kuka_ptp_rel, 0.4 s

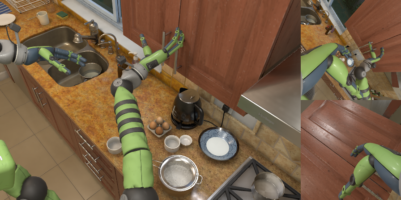R joints -31 35 32 71 44 -59 -3, 688 169 1663, 76 62 20, 56 -78 28, 118, tips 15 -28 141, 23 111 144, 6 117 144. L joints -46 -26 0 85 -32 76 112, 365 222 1656, 51 -80 -31, -67 -59 44, 118, tips 15 27 141, 23 -110 144, 6 -110 144. Torso joints 525. Camera 79 -445 2233, 47 50 -73, 74 -67 1

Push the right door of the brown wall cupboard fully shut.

R: PTP_REL {A1 1.54, A2 -10.05, A3 1.21, A4 16.28, A5 2.31, A6 -5.49, A7 5.59}
R: SET_middle({middle_x 0.6, middle_y -4.0, middle_z -0.2})
L: PTP_REL {A1 0.01, A2 -0.02, A3 -0.09, A4 -0.01, A5 0.04, A6 -0.01, A7 -0.07}
